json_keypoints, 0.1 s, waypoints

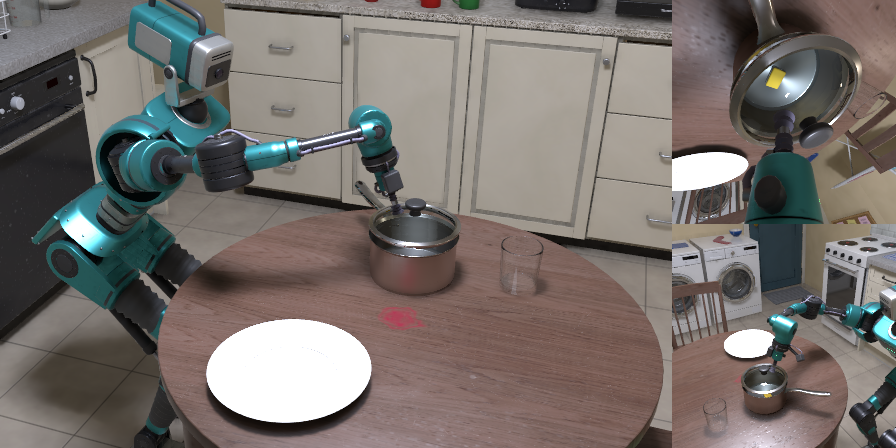R 637 -142 134, 35 -2 -94, 74 62 26, 0. Camera 984 -1515 858, -29 83 -47, 95 33 0
{"arm": {"points": [595.8, -139.5, 246.9, 629.9, -147.7, 131.7, 644.7, -135.3, 136.9]}}

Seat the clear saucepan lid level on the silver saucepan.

{"arm": {"points": [595.4, -139.6, 230.7, 629.9, -147.7, 115.6, 644.7, -135.3, 120.9]}}
